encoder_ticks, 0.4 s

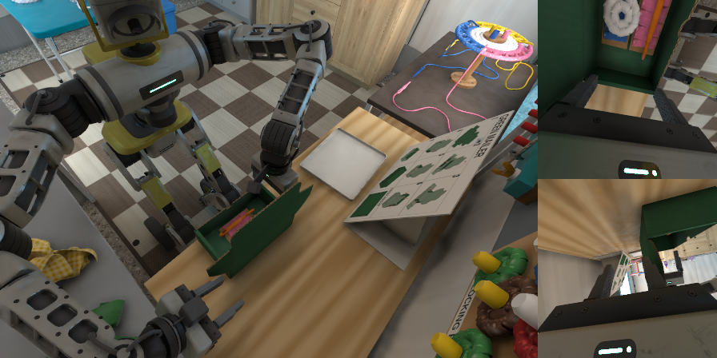R joints 88 46 -94 61 -31 73 -86, 561 -195 120, 4 84 -53, -100 4 -1, 50. L joints 108 20 -108 93 107 -78 -25, 447 52 88, 0 -1 -100, -100 5 0, 98. Torso joints 271. Base. Camera 676 -243 687, -36 44 -82, 72 69 6
3054,2575,977,2740,1700,2877,1071,50,3282,2281,819,3104,3268,1161,1764,98,271,0,0,2048

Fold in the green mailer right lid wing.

3069,2629,956,2853,1699,2824,1098,50,3256,2292,804,3106,3243,1181,1756,98,270,0,0,2048
